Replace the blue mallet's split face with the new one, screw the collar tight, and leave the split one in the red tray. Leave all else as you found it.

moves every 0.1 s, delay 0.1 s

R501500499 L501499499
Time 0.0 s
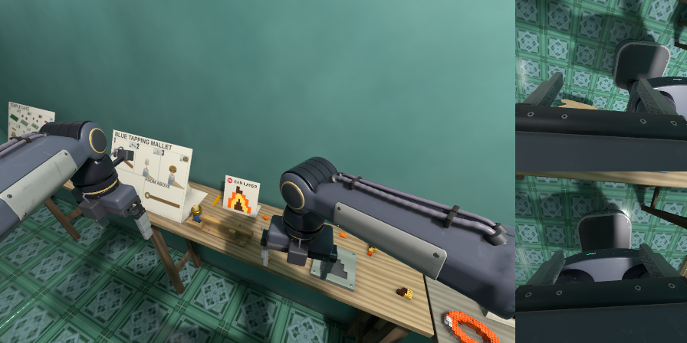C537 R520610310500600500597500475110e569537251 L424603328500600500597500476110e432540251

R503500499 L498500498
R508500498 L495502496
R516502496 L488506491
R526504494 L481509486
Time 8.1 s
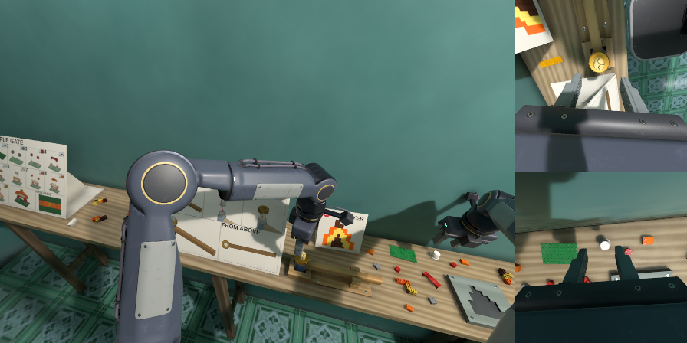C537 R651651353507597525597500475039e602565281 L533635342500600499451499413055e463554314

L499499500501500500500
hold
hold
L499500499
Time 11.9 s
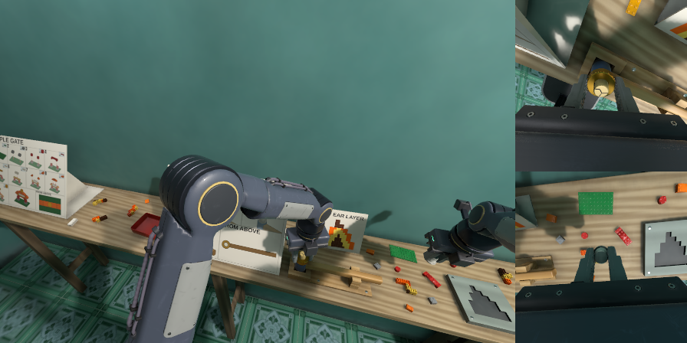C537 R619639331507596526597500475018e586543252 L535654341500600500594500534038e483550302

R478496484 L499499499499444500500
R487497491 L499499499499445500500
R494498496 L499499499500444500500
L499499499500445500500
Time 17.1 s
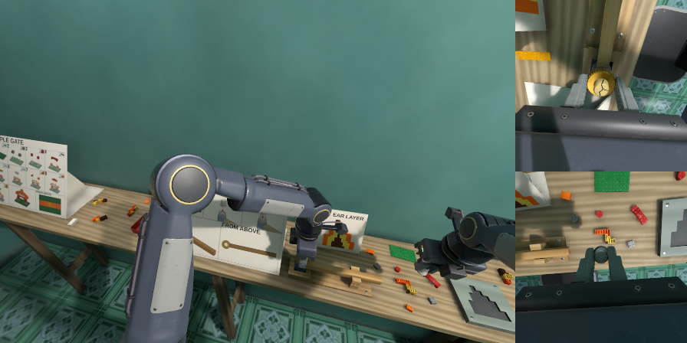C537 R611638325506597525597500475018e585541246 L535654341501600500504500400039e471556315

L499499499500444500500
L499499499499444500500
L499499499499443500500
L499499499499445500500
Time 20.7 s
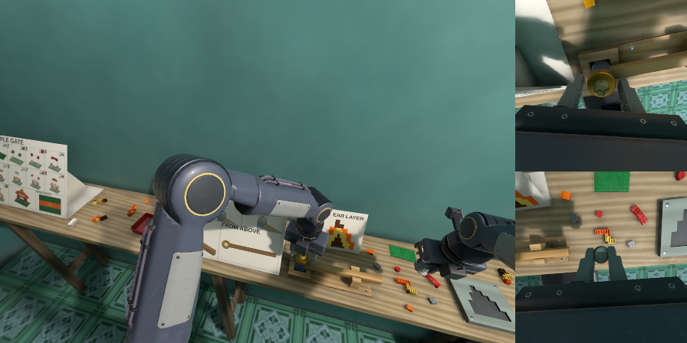C537 R611638325506597525597500475018e585541246 L534653341500600500574500433050e474554311

L499499499500555499500
L499499499500556500500
L499499500501555500500
L499500500501550499500
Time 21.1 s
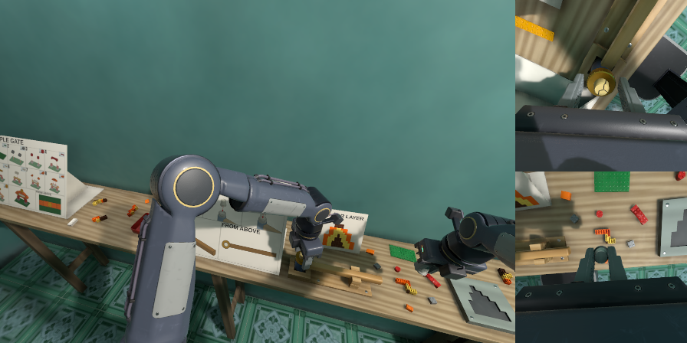C537 R611638325506597525597500475018e585541246 L535653341500600500499500400050e470557316

L499500499500542500500
L499500499500526500500
L500499499500509500500
L499499499
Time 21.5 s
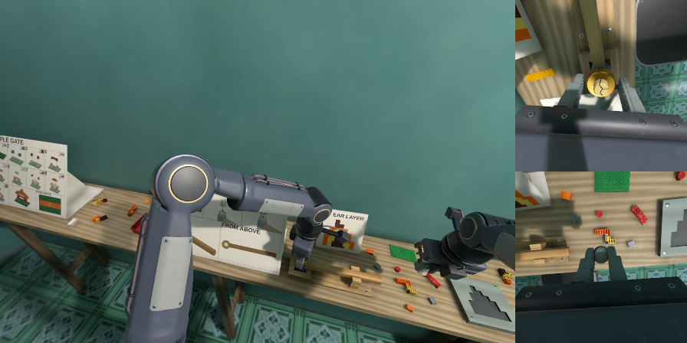C537 R611638325506597525597500475018e585541246 L535653341500600500451500413050e468559319

L499499499500500500460
L499500499500500500460
L499499500500500500460
hold
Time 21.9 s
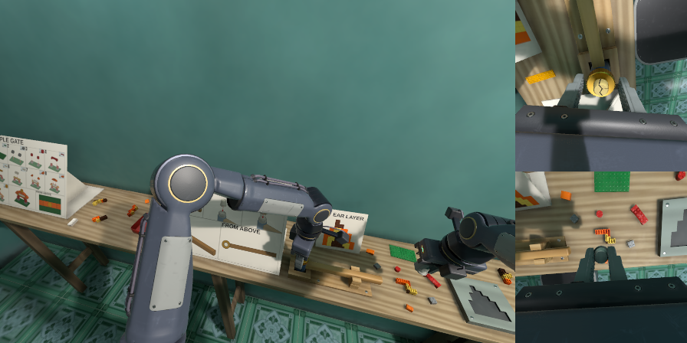C537 R611638325506597525597500475018e585541246 L535653341500600500451500413039e468559319

L499499499500500500460
hold
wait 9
L499499499500482500500e501499499
L499499499500463500500
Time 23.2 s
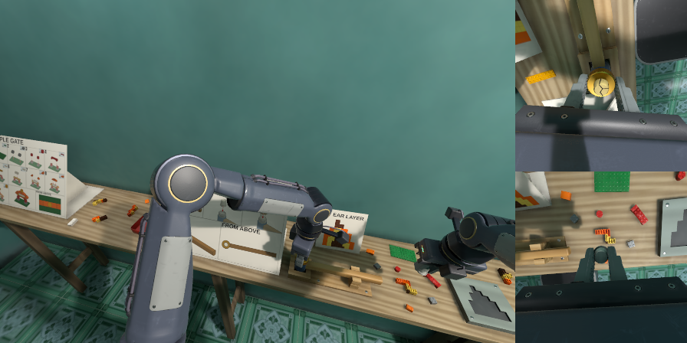C537 R611638325506597525597500475018e585541246 L535653341500600500453500412039e468559319

L499499499500451500500
L499499499500448500500
L499499499500444500500
L499499499499443500500
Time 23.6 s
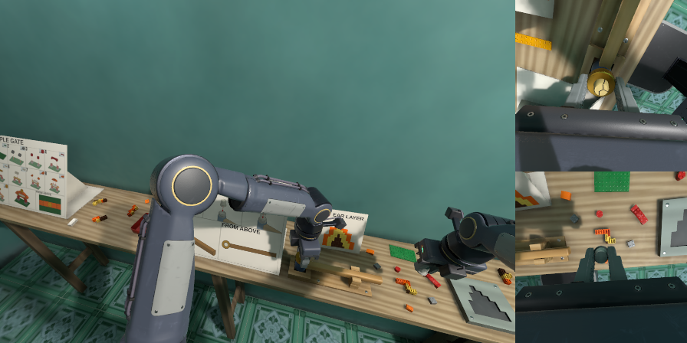C537 R611638325506597525597500475018e585541246 L535653341500600500525500403039e472555314

L499499499499445500500
L499499499500444500500
L499499499500443500500
L499499499499444500500
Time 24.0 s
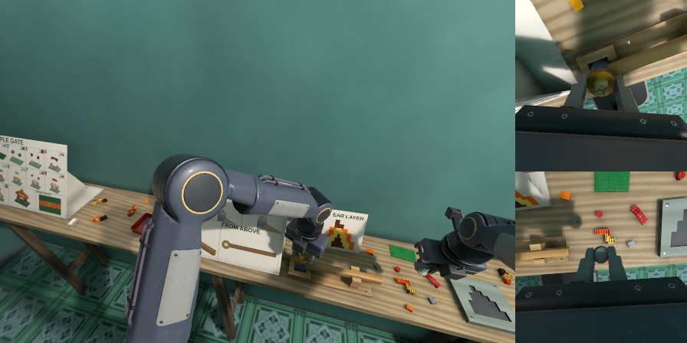C537 R611638325506597525597500475018e585541246 L535653341500600500592500462039e477552308

L499499500499443500500
L499499500500444500500
L499499500500445500500
L499499500500445500500
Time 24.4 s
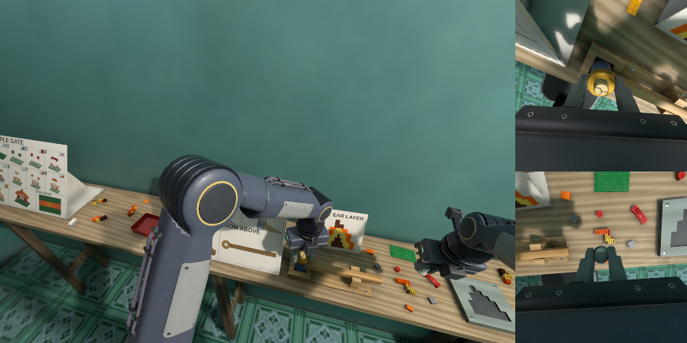C537 R611638325506597525597500475018e585541246 L535653341500600500594500534039e482550302

L499499500500444500500
L498499499500443500500e511498488
L498499499500444500500
L498499499500445500500
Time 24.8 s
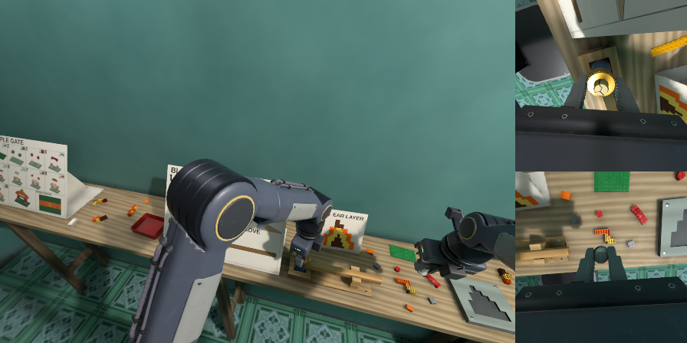C537 R611638325506597525597500475018e585541246 L535653341501600500538500593039e487549297

L498499499500449501500
L498499499499457501511
L498499499499475500500
L499499499500491500500
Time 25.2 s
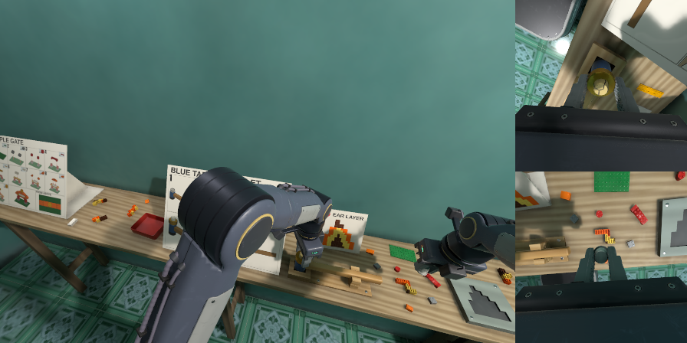C537 R611638325506597525597500475018e585541246 L534653341501600500471500596040e492549292

hold
L499500499500504500500
L499500499500518500500
L499499499500535500500
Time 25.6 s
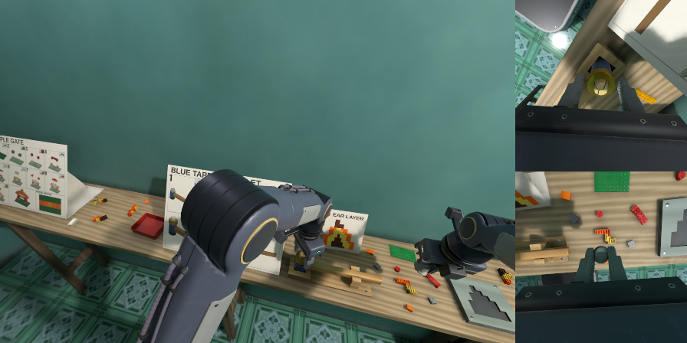C537 R611638325506597525597500475018e585541246 L534653341501600500472500596050e492549293

L499499500500548500500
L499499500500553500500
L499499499500554500500
L499499499500556499500
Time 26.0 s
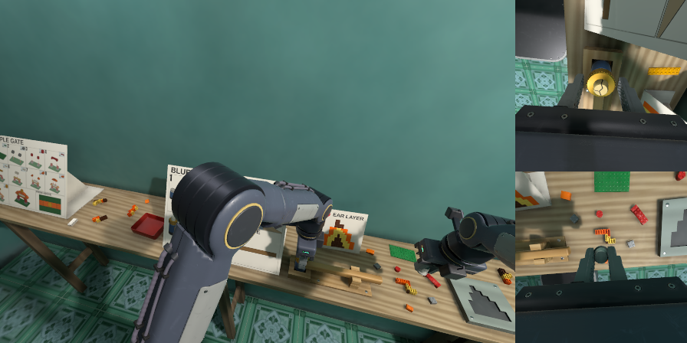C537 R611638325506597525597500475018e585541246 L535653341500600500551500586050e486550298

L498499499500556499500
L498499500501556500500
L499500500501555500500
L500500499500556500500
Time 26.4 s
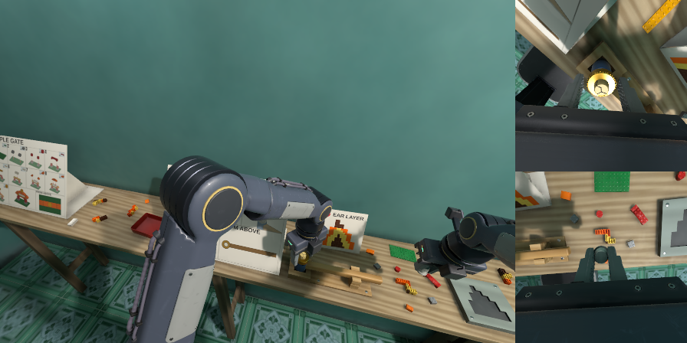C537 R611638325506597525597500475018e585541246 L535653341500600500595500531050e481551304

L499499499500557500500
L499499499500556499500
L499500499500555500500
L499500499500556500500
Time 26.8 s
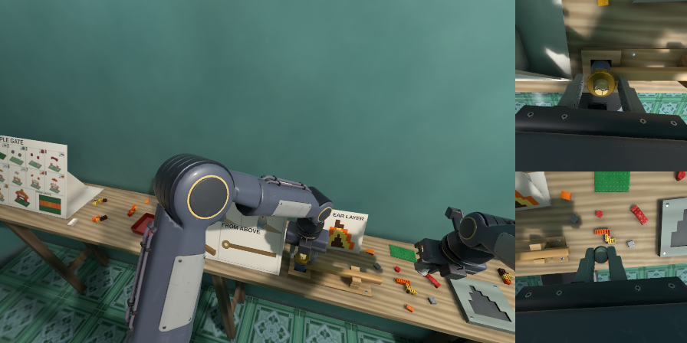C537 R611638325506597525597500475018e585541246 L535653341500600500581500441050e476553310

L499499499500557500500e487509516
L499499500500556500500
L499500500500556500500
L500500499500555499500
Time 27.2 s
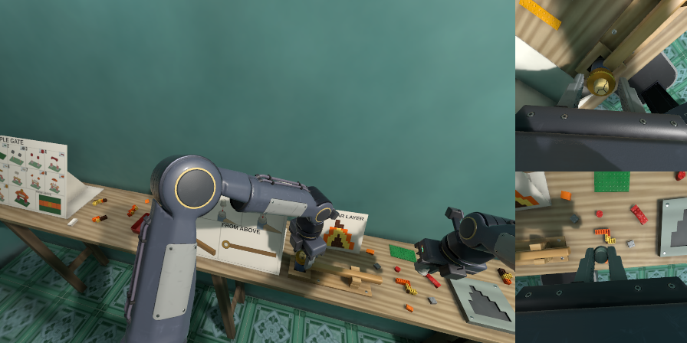C537 R611638325506597525597500475018e585541246 L535653341500600500520500402050e471557316

L499499499500550499500
L499499499500543500500
L499499499501526500500
hold
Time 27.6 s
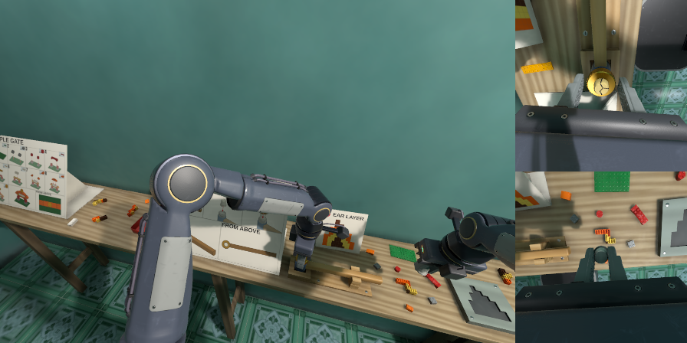C537 R611638325506597525597500475018e585541246 L535653341500600500452500412050e468559319

L499499499500501500500
L499500499500500500460
L500500499500500500460
L499499499500500500460
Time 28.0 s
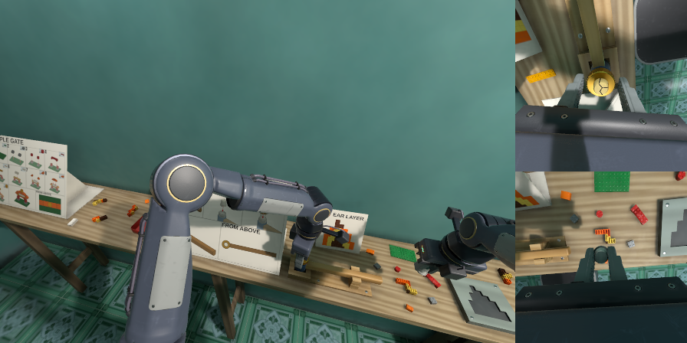C537 R611638325506597525597500475018e585541246 L534653341500600500451500413050e468559319

L499499500
L499499500500500499460
L499499500500500499490
L499499499500497500490
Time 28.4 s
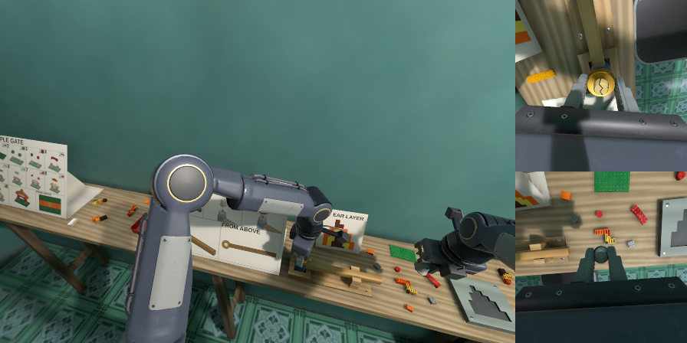C537 R611638325506597525597500475018e585541246 L534653341501600499451500413039e467559319

L499499499500482500490
L499499499500465500500
L499499499500453500500
L499499499500447501500
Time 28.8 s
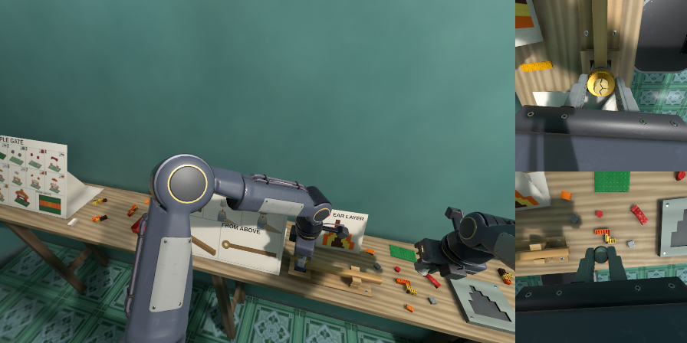C537 R611638325506597525597500475018e585541246 L535653341501600500494500400039e470557316

L499499499500445501500
L499499500500444500500
L499499500500444500500
L499500500500444500500
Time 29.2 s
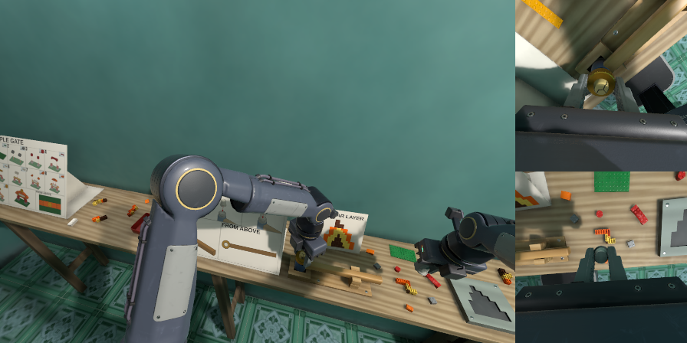C537 R611638325506597525597500475018e585541246 L535653341500600500562500421039e474553311

L499500499500444500500
L499500499500444500500
L499500499499445500500e510497491
L499500500499445500500
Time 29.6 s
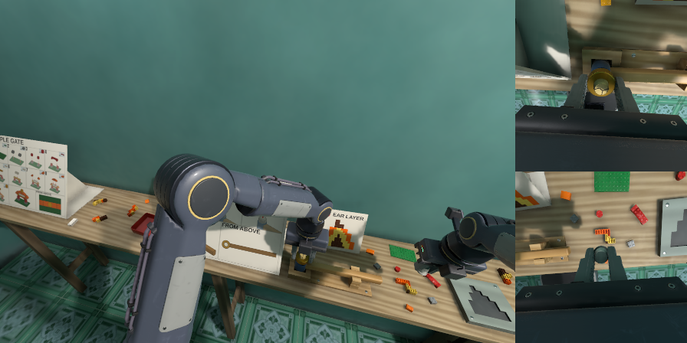C537 R611638325506597525597500475018e585541247 L535653341500600500600500494039e479551305

L499500500500445500500
L499500499500445500500
L499500499500444500500
L499500499500443501500
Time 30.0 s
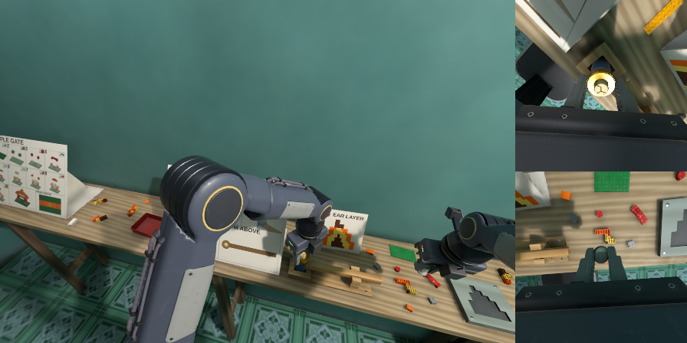C537 R611638325506597525597500475018e585541247 L535653341501600500572500569039e484550300

L499500499500443501500
L499500499500446500500
L499500499499450500500
L499500499499458500511
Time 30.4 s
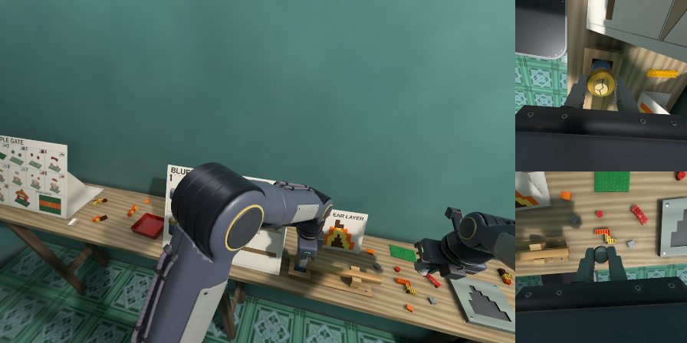C537 R611638325506597525597500475018e585541247 L535653341500600500490500599039e491549293

L499500499500474500500
L499500499500491500500
hold
hold
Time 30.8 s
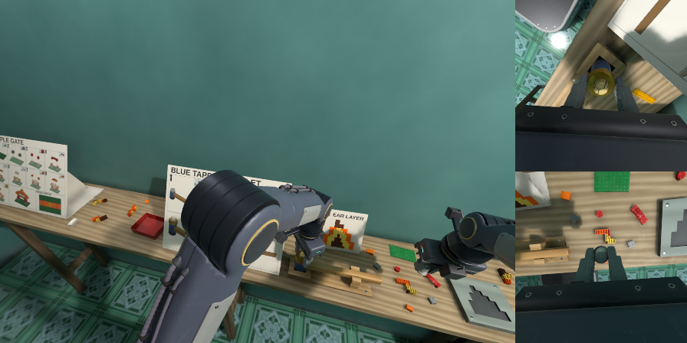C537 R611638325506597525597500475018e585541246 L535653341500600500467500595050e493549292

hold
hold
hold
L499499499500518500500
L499499499500536500500
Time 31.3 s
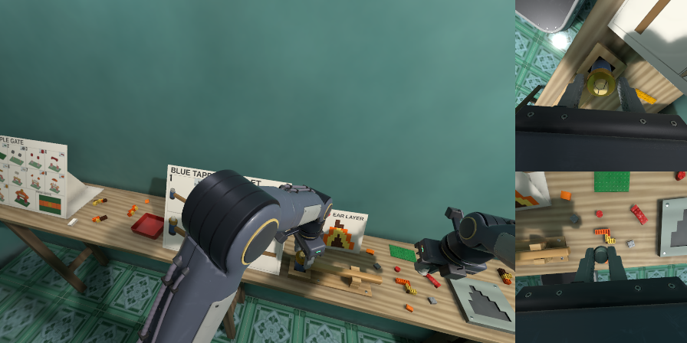C537 R611638325506597525597500475018e585541246 L535653341500600500485500599050e492549292

L498499500500548500500
L498499500500553499500
L499499499500556499500e482502518
L499500499500557500500
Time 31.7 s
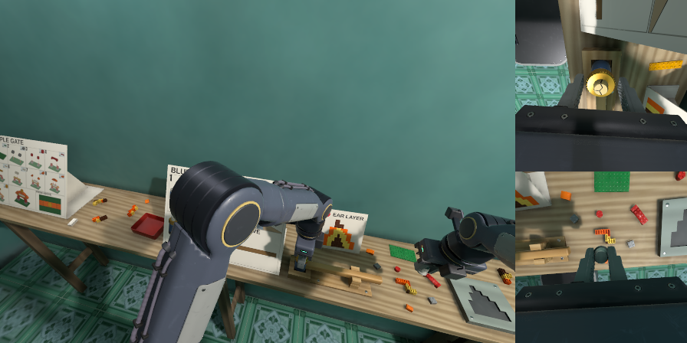C537 R611638325506597525597500475018e585541246 L534653341500600500550500586050e486549299

L499499500501557500500
L499499500500557499500
L499499499500556499500
L499500499500556500500
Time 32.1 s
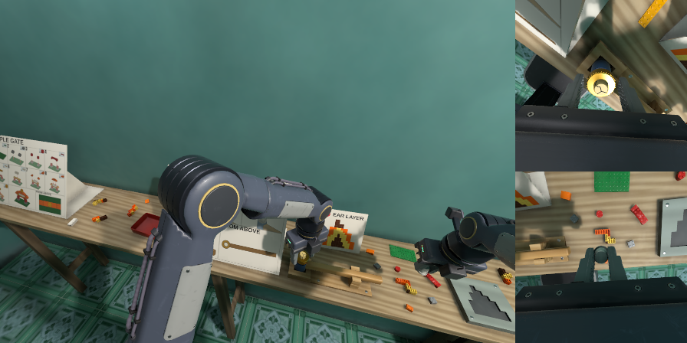C537 R611638325506597525597500475018e585541246 L534652341501600500598499520050e480551305

L499500499500556500500
L499499500500556500500
L499499499500556499500
L499500499500556499500
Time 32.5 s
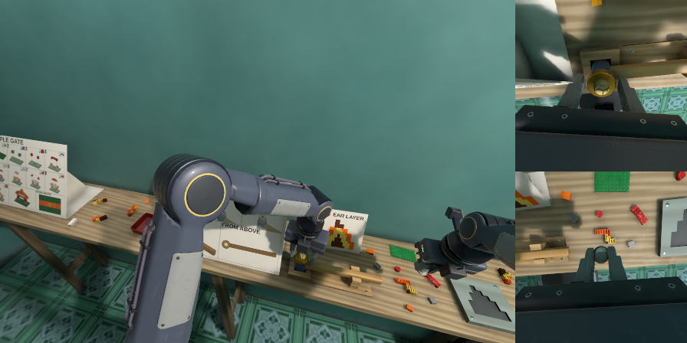C537 R611638325506597525597500475018e585541246 L535652341501600499574499433050e475553310

L499500499501557500500
L499499499501557500500
L499499499500555500500
L499500500500555500500
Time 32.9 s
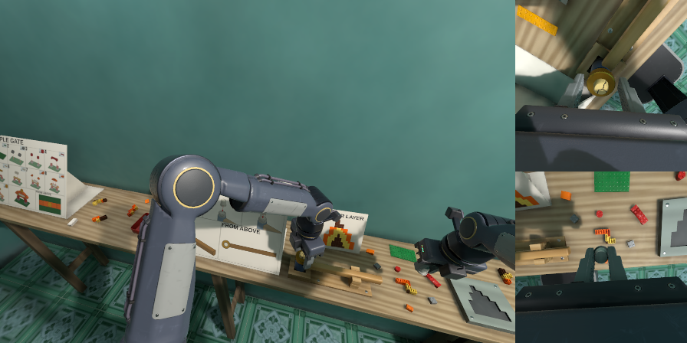C537 R611638325506597525597500475018e585541246 L535652341500600500509500400050e470556315

L499500500500549500500
L499499499500543499500
L499499499500525499500
hold
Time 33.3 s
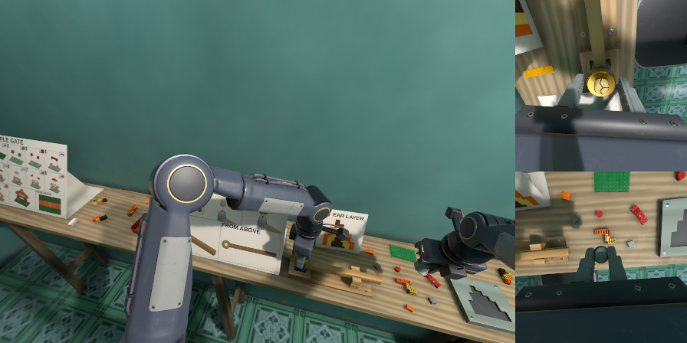C537 R611638325506597525597500475018e585541246 L534652341501600499451500413050e468559319

L499500499501501500500
L500500499501500500460
L500499499500500500460
L499499500500500500460
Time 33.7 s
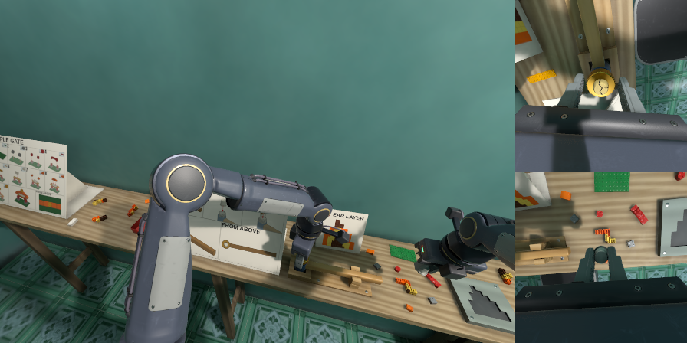C537 R611638325506597525597500475018e585541246 L535653341500600500451500413050e468559319

hold
hold
L499499499500499500460
L499499499500497500500
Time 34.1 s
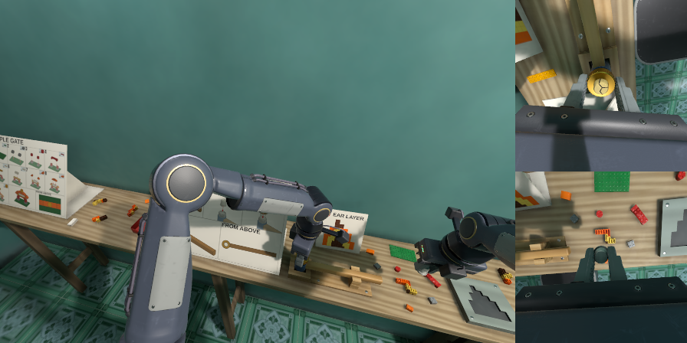C537 R611638325506597525597500475018e585541246 L535652341500600500452500412039e468559319

L499499499500482500500
L499499499500465500500
L499499499499453500500e506495494
L499499499499447500500
